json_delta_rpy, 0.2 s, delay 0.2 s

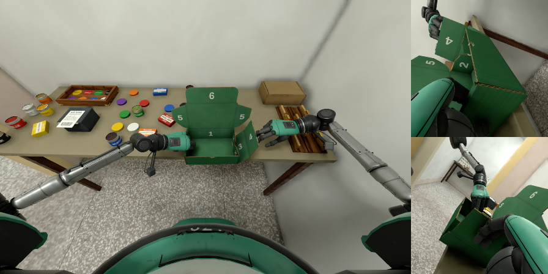R 434 -240 870, 0 48 -88, 0 88 48, 50, tips 15 14 124, 24 79 125, 6 79 125, -10 40 66, -21 39 60. L 450 83 817, 50 -14 -85, 0 99 -17, 3, tips 15 -37 123, 20 -55 123, 8 -56 124, -10 -44 56, -22 -42 51. Base. Head 0 49. Camera 106 0 1345, 60 0 -80, 0 -100 0

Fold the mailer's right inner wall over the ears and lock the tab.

{"right": {"position": {"x": 0.9, "y": 25.9, "z": 3.3}, "rotation": {"roll": 0.7, "pitch": -3.9, "yaw": -2.1}}, "left": {"grip": 0.00}}
